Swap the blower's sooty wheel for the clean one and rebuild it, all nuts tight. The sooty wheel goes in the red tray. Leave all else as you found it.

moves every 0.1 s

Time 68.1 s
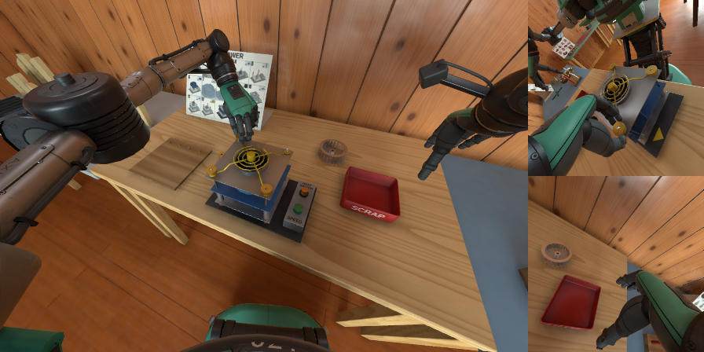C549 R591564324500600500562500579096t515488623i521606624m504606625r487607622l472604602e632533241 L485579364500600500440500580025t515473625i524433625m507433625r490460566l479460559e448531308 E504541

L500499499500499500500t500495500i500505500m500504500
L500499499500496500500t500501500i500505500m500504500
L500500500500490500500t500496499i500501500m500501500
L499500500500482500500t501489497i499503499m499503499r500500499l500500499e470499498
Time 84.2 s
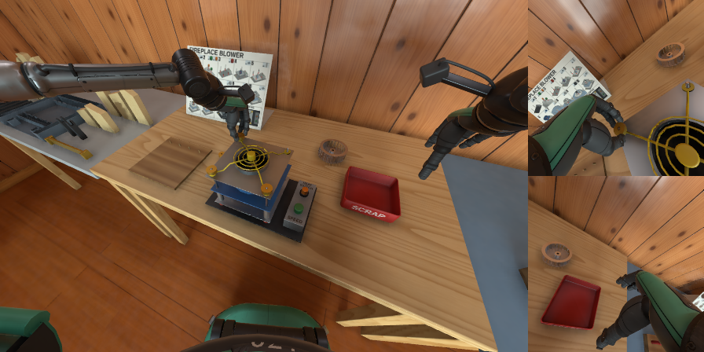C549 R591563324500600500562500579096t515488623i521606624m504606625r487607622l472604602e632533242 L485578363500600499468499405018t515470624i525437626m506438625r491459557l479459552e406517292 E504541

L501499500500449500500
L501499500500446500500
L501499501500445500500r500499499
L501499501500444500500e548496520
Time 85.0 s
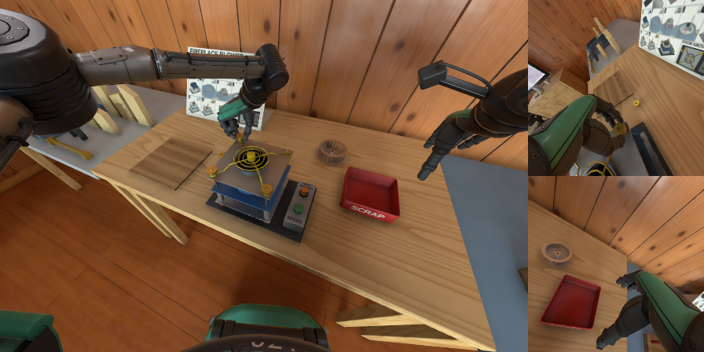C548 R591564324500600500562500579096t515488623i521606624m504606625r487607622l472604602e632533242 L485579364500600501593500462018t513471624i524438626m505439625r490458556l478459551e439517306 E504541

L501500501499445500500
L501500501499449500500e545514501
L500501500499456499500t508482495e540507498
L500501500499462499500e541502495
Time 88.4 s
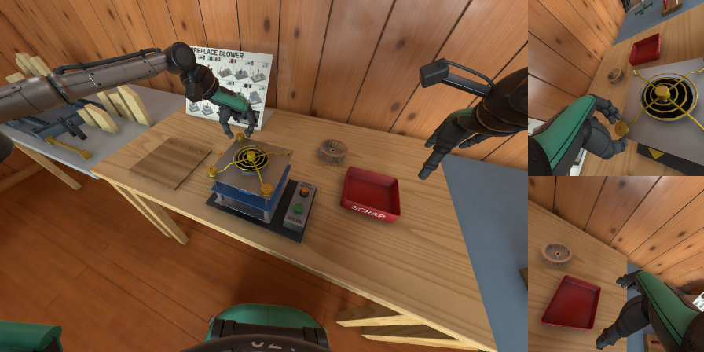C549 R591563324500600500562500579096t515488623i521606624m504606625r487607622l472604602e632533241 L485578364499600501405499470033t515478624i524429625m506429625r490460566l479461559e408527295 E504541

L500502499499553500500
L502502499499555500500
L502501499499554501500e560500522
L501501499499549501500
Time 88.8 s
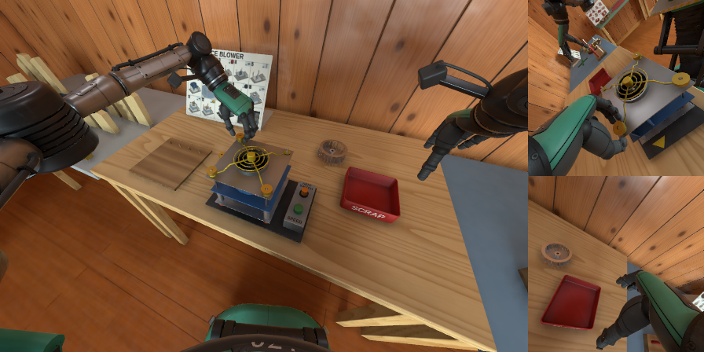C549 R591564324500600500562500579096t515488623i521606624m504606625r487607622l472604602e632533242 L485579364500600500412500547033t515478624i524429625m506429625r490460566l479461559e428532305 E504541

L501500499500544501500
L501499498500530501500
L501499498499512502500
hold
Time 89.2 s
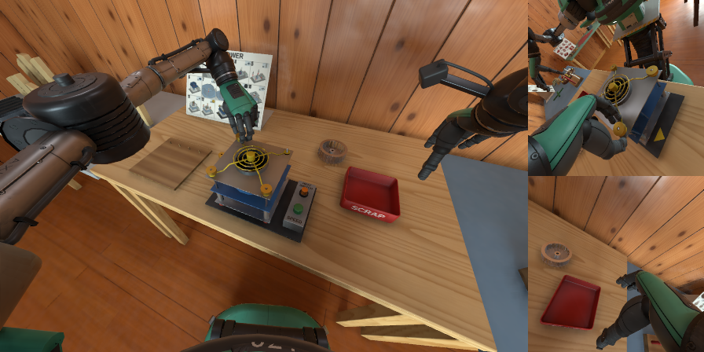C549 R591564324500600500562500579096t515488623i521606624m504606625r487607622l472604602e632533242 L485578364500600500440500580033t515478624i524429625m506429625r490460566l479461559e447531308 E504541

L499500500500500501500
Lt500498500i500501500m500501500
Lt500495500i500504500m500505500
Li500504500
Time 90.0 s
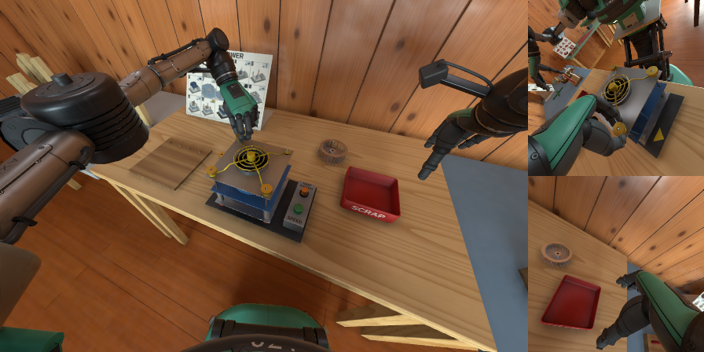C549 R591563324500600500562500579096t515488623i521606624m504606625r487607622l472604602e632533241 L485578364500600500439500580021t515472625i524436626m506436626r490460566l479461559e447531308 E504541

L500500500500492500500t500497499i500501499m500502499e486498499
L500500500500484500500t501490498i499503499m500505498r500500498l500500499
L499500501500470500500t502484495i499505498m500507497r500500497l501500497
L499499501500455499500i499506498e436501486
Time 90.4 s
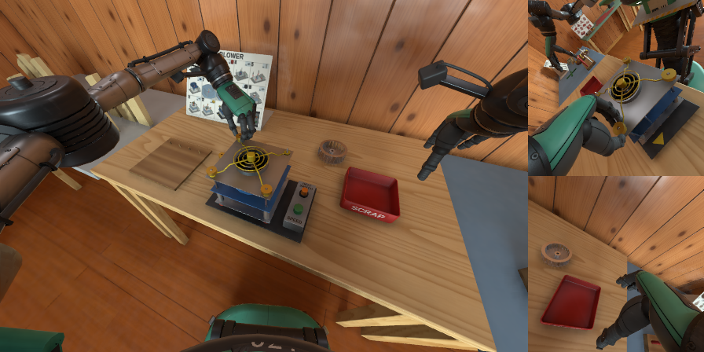C549 R591564324500600500562500579096t515488623i521606624m504606625r487607622l472604602e632533241 L485579364498600500416499555019t515470624i524436625m506436625r490460564l479461558e436531307 E504541

L499499500501447499500t502485496i499507498m499507497r500500497l501499497
L499499500501445498500t501485496i499509498m500508497r500500497l501500497
L500498500501447498500r500500497e452490474
L500498500501449498500m500508497r500500497l500500498
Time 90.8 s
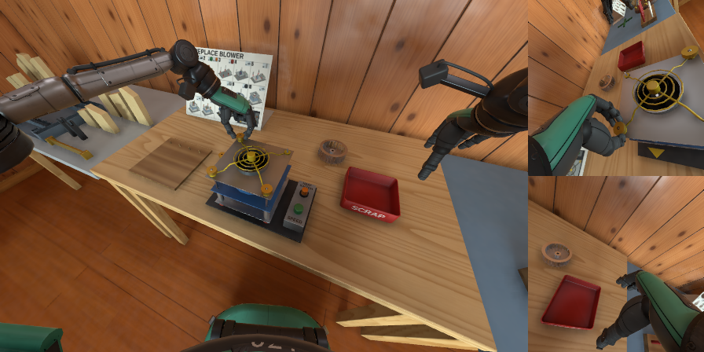C549 R591564324500600500562500579096t515488623i521606624m504606625r487607622l472604602e632533242 L485579364499600500402499478019t515470624i524436625m507437625r491460561l480461554e411529298 E504541

L500498500500452498500r500500497l500500498
L500498500500455498500e486480488
L501499500501457499500t502484495r499499498l500499498
L501499500500458500500
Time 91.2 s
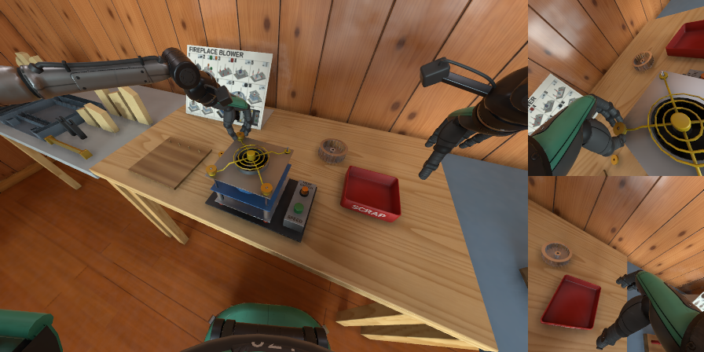C549 R591563324500600500562500579096t515488623i521606624m504606625r487607622l472604602e632533242 L485578363499600500431500428019t515471624i524437625m506437625r490460558l479460552e404520292 E504541

L501498500500458499500
L501499500500455499500r500499499l500499499
L501499501500450500500
L501499501500446500500
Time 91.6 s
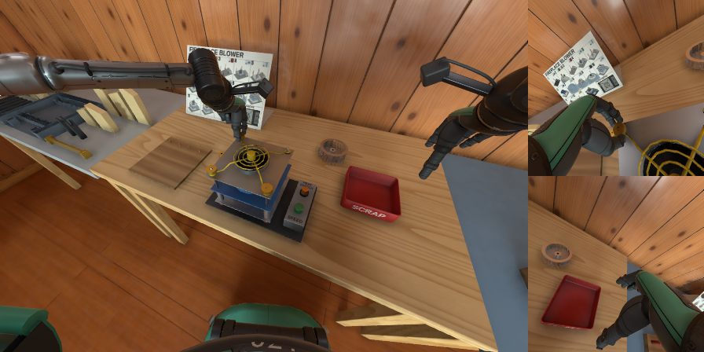C549 R591563324500600500562500579096t515488623i521606624m504606625r487607622l472604602e632532242 L485578363500600500491500400019t514471624i524437625m506437625r490459557l478459551e410515295 E504541

L501499501500444500500t503483495i498507498r500498499l500499500
L501499501499444500500e547495520
L500499501499444500500
L500499500499444501500
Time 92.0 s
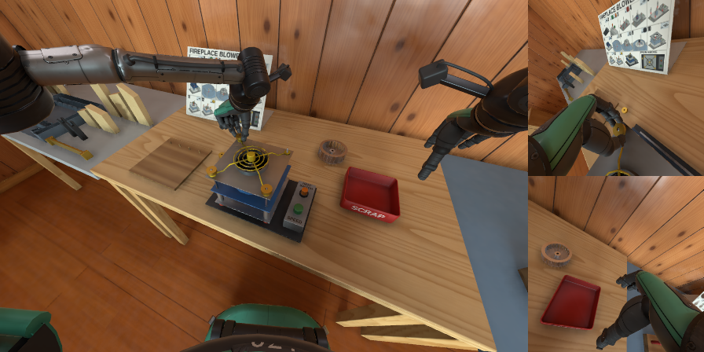C549 R591564324500600500562500579096t515488623i521606624m504606625r487607622l472604602e632533242 L485578364501600500574500433019t514471624i523438625m506437625r490457556l478458551e428515303 E504541

L500500500499444501500e551507512
L500500500499445500500e551501507
L500500499499445500500e550504504
L500500499499448500500
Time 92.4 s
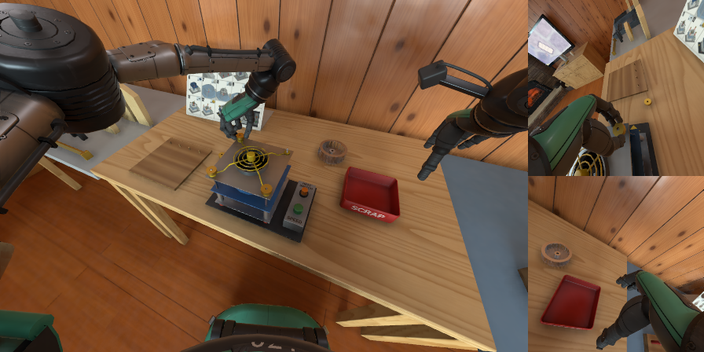C549 R591564324500600500562500579096t515488623i521606624m504606625r487607622l472604602e632533242 L485578364500600501600500508019t514471624i523438625m506437625r490457556l478458551e449516307 E504541

L500501499498455500500e541512499
L500501498498460499500t505483495i499506498e540504495
L501500499500469499500e535502494
L501499499500485499500
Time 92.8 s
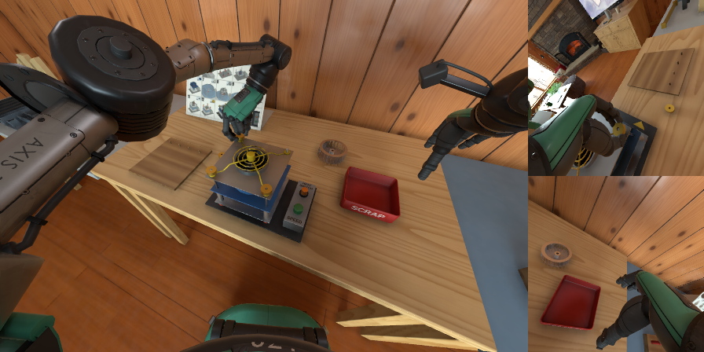C549 R591564324500600500562500579096t515488623i521606624m504606625r487607622l472604602e632533242 L485578364499600500584501554018t515471624i523438625m506437625r490457556l478458551e465520306 E504541

hold
L500500500499499499500t503486496i499505498m499507498
Lt502489497i499504498m500505498
Lt502487496i499505498m500506498
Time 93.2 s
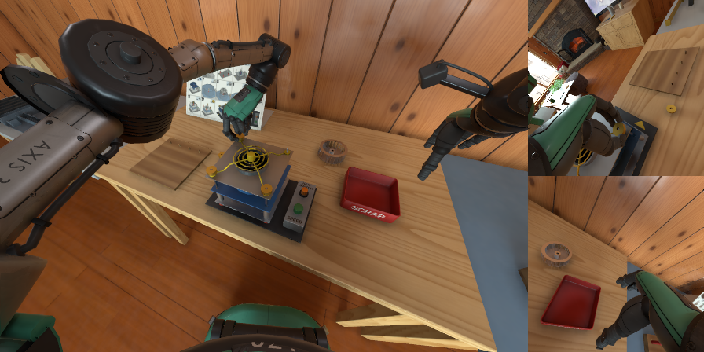C549 R591564324500600500562500579096t515488623i521606624m504606625r487607622l472604602e632533242 L485578364500600500582500557019t516471624i524437625m506436625r490457556l478458551e466520305 E504541

Lt502489497i500505499
Lt501494499i500503500m500503499
Lt500499500i500501500m500501500
L500500499500501500500t500501500i499499500m500499500
L500500499500502500500t500501500i499498500m500498500
L500500500500505500500t500502500i500497500m500497500
L500500500500512500500t500502500i500497500m500497500e488495502
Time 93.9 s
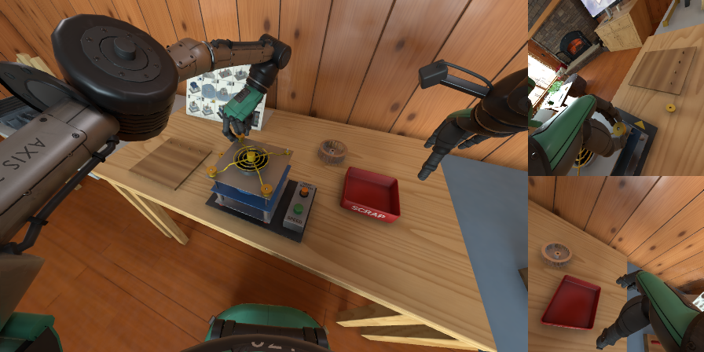C549 R591564324500600500562500579096t515488623i521606624m504606625r487607622l472604602e632533241 L485578364500600500584500555023t515473625i523435625m506435625r490457556l478458551e465519305 E504541

L500500500500524500500t500504500i500495500m500495500r500502502l500501501
L500499500500539500500r500502506l500502505
L500498500500550501500r500500505l500501503
L500498499500554501500r500501503l501501505
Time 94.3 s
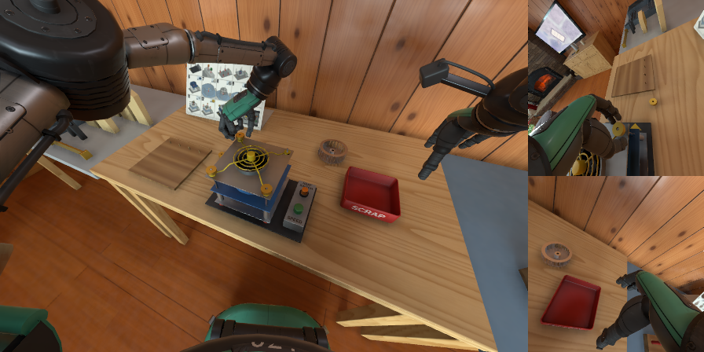C549 R591563324500600500562500579096t515488623i521606624m504606625r487607622l472604602e632533241 L485578364500600500600500503032t515477625i523430625m506430625r490459561l478460555e454510305 E504541

L500499499500555500500r500500502l501501504
L500500499500555500500r500500502
L500500499500554501500r500500502l500501502e456485487
L500499499500554501500r500500502
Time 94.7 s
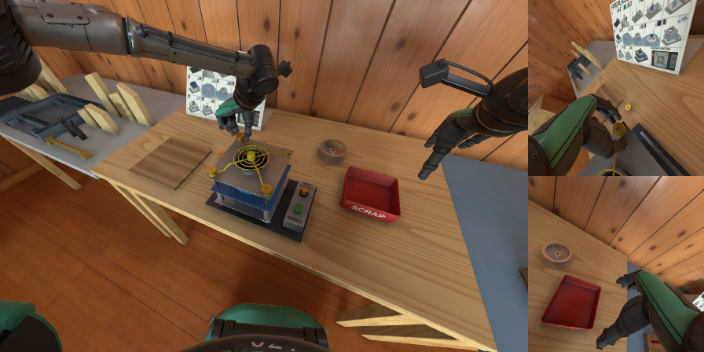C549 R591563324500600500562500579096t515488623i521606624m504606625r487607622l472604602e632533241 L485578364499600500570500429033t515477625i523430625m506429625r490459563l479461558e435502301 E504541

L500499499500554500500r500500502l500500501e452497484
L499500499500554500500r500500502
L499500500500553500500e458509484
L499501500500549500500r500501501
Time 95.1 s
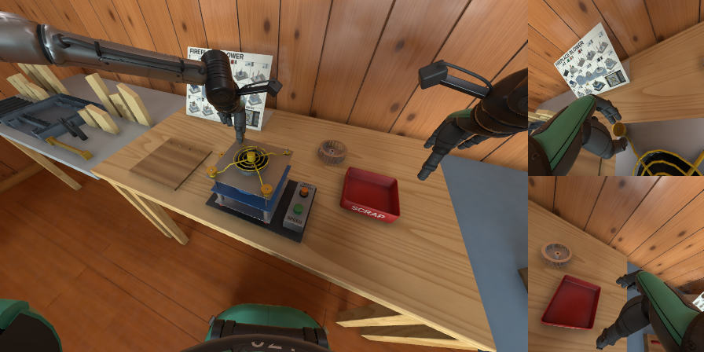C549 R591564324500600500562500579096t515488623i521606624m504606625r487607622l472604602e632533242 L485578364499600500496500400033t515477625i523430625m506429625r490459565l478461559e416504294 E504541

L499500501500545500500
L499500501500542499500e480515493
L499501501500540499500
Re500501500 L499500501500539500500e489536504
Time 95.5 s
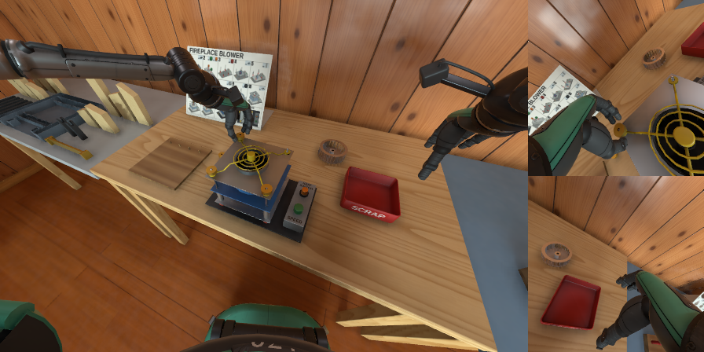C549 R591563324500600500562500579096t515488623i521606624m504606625r487607622l472604602e632533241 L485578363499600501436500423033t515477625i523430625m506429625r490460566l478461559e407510291 E504541

L499501501499541500500e494547508
L498502501498543500500e504547511
L498502501498546500500
L499502500499551501500
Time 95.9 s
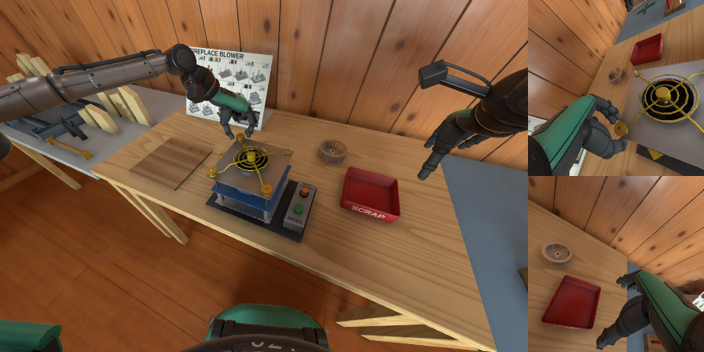C549 R591564324500600500562500579096t515488623i521606624m504606625r487607622l472604602e632533242 L485578364499600500405499468033t515477625i523430625m506429625r490460566l478461559e409528296 E504541

L501500499500555500500
L502501499499555500500
L501501499499552501500e563499522
L501501499499548502500
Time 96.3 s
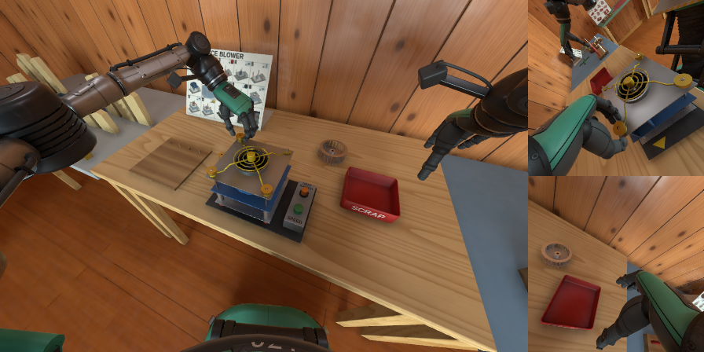C549 R591564324500600500562500579096t515488623i521606624m504606625r487607622l472604602e632533242 L485578364501600500415500553033t515477625i523430625m506429625r490460566l478461559e430532306 E504541

L501499499500539502500
L501499498500522501500
hold
hold
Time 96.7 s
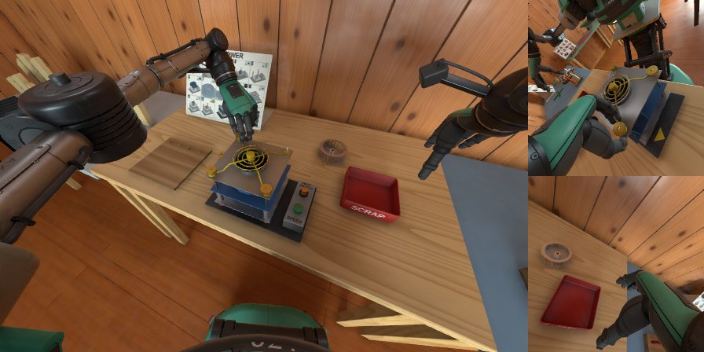C549 R591563324500600500562500579096t515488623i521606624m504606625r487607622l472604602e631533242 L485578364501600500440500580033t515477625i523430625m506429625r490460566l478461559e446531308 E504541

hold
Lt500496500i501504500m500504500
Lt500494500i501505500m500505500
Li500505500m500505500
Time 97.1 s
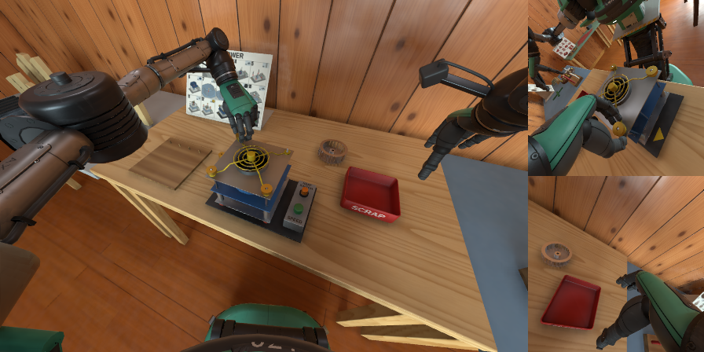C549 R591563324500600500562500579096t515488623i521606624m504606625r487607622l472604602e632533242 L485578364500600500440500580026t515474625i524433625m506432625r490460566l478461559e447530308 E504541

Lt500495500i500505500m500505500
L500499500500499500500t500498500i500505500m500505500
L500499500500497500500t500501500i500505500m500501500
L500500500500490500500t500495499i499502499m500502499
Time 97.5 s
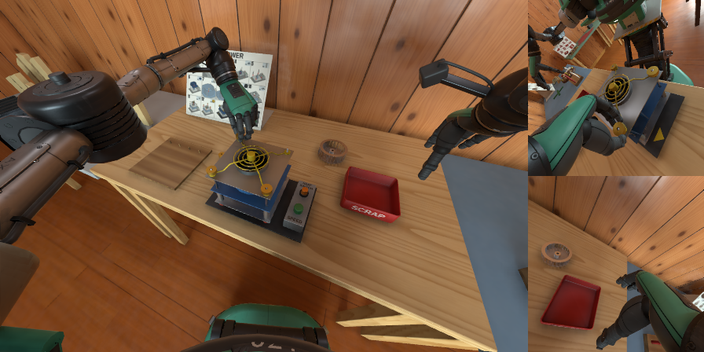C549 R591563324500600500562500579096t515488623i521606624m504606625r487607622l472604602e632533242 L485578364500600500439500579021t515472625i524436626m506436626r490460566l478461559e446530308 E504541

L499500500500482500500t501488496i499504498m500505497r500499498l500500498e469499497
L499500501500467500500t501481494i498507497m500508496r500500497l501500497
L499499501500453499500m499509497
L499498500500446498500i498509498m499509497r500500497l501499497e434498478
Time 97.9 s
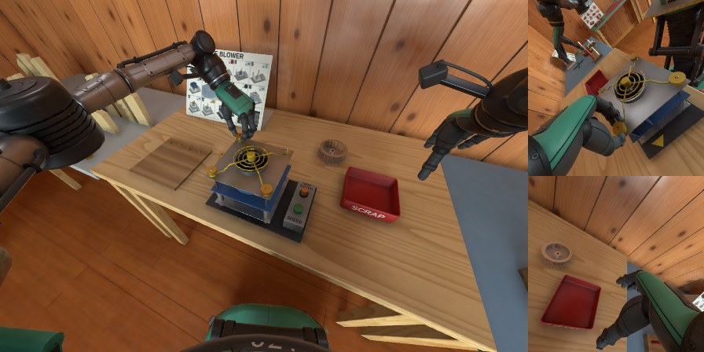C549 R591564324500600500562500579096t515488623i521606624m504606625r487607622l472604602e632533242 L485579364498600500410498543018t516469624i524436625m507435625r490460563l479461557e427531305 E504541

L499498501501445498500t501485496r500500497
L500498501501446498500i499509497l500500498
L500498501501448498500r500500497l500500498e467485479
L500498501501452498500
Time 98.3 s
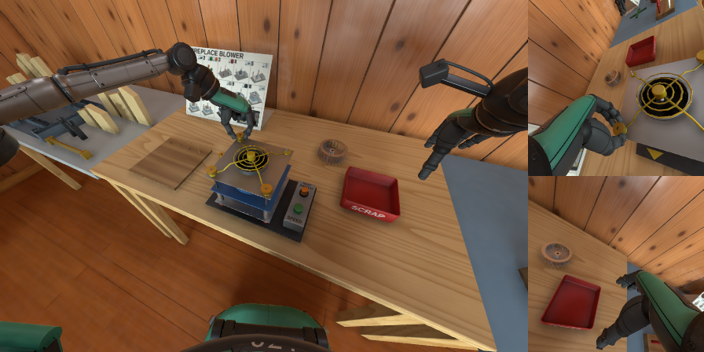C549 R591563324500600500562500579096t515488623i521606624m504606625r487607622l472604602e632533242 L485578363499600500403499474018t516470624i524437625m506436625r491460561l479460555e407527295 E504541

L500498501501456499500t500484495r500499497l500499498
L500498501500458499500e497478494
L500498501500458499500
L500498501500458499500i498507498r499499499l500499499e507490503
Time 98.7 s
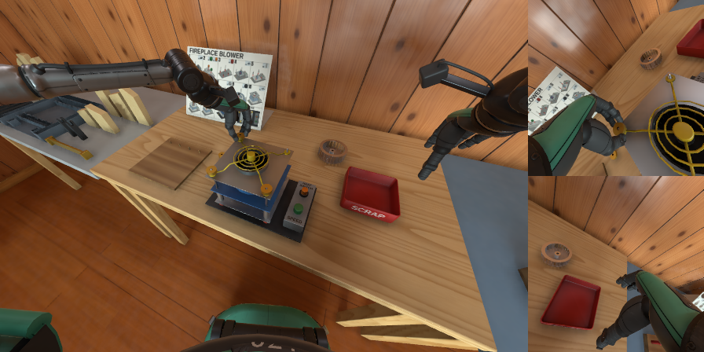C549 R591563324500600500562500579096t515488623i521606624m504606625r487607622l472604602e632533242 L485578363499600499446499416018t516470624i524438625m506436625r491459558l479459552e405518292 E504541

L500499501500454499500
L500499501500449500500
L500499501500446500500r500499499e536489519
L500499501500444500500
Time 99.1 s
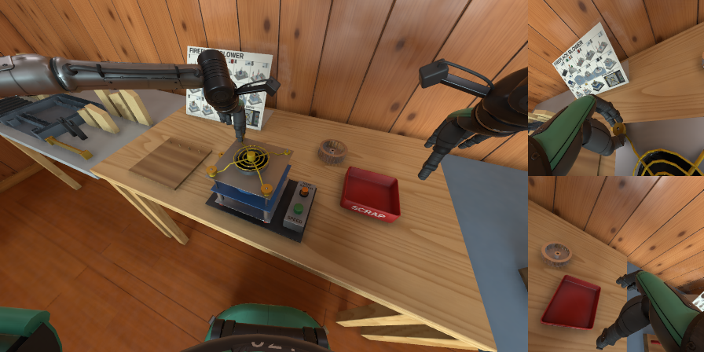C549 R591563324500600500562500579096t515488623i521606624m504606625r487607622l472604602e632533242 L485578363501600499515499401018t515470624i524438625m506436625r490458557l478458552e415515297 E504541

L499499501500444500500e548496520
L499499501500444500500
L499499500499444501500
L500500499498445500500t503482495r500499499l500500499e551504511
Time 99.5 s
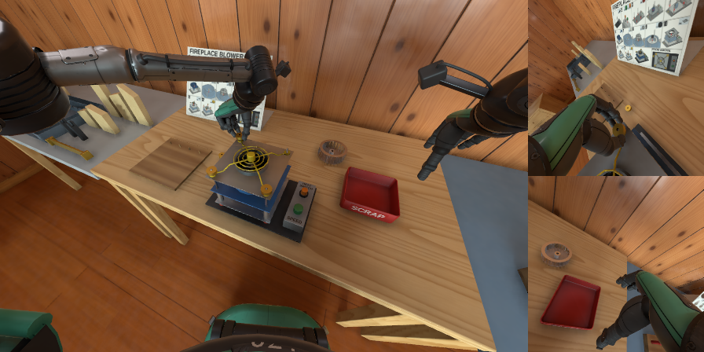C549 R591564324500600500562500579096t515488623i521606624m504606625r487607622l472604602e632533242 L485578364501600501583500445018t514471624i523439625m506437625r490458556l478458551e434516305 E504541

L500501499498445500500e551501506
L500500500499445500500
L500501499499450500500e543514502
L499502498499457500500e539507498
